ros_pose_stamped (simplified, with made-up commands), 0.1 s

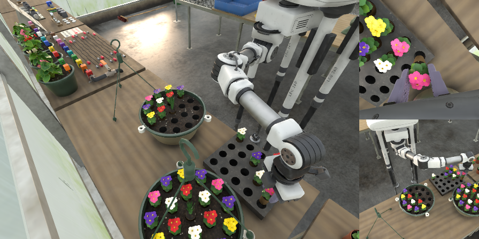R 598 519 980, -1 0 -100, 26 97 -1, 33. Base. Camera 910 635 1557, -23 -64 -73, -92 39 -5
pose: {position: {x: 0.5980, y: 0.5191, z: 0.9804}, orientation: {x: -0.130, y: -0.992, z: 0.003, w: 0.004}}
gripper: {position: 0.0329}
base: {forward: 0.0000, left: 0.0000, turn_left: 0.000}

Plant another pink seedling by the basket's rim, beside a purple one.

pose: {position: {x: 0.5993, y: 0.5082, z: 1.0366}, orientation: {x: -0.129, y: -0.992, z: 0.004, w: 0.004}}
gripper: {position: 0.0317}
base: {forward: -0.0001, left: 0.0000, turn_left: 0.000}
